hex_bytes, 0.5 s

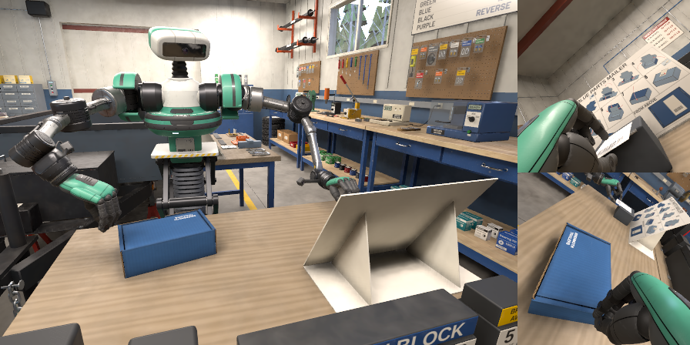R -377 317 631, -1 100 7, 99 0 17, 0, tips 14 43 124, 22 52 126, 4 53 125, -12 51 122, -28 53 109. L 297 368 860, 24 59 -77, -18 81 56, 10, tips 15 -29 124, 16 -65 125, 6 -43 75, -10 -40 67, -21 -39 60. Base. Camera 1252, 0 29 96, 100 0 0

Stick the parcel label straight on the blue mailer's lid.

800800800800800800FFF8008008008008008008008008008008008008008008007E47F781D8147E2805EB77FF7D57FF80181C800800800800800800800800800800800800800
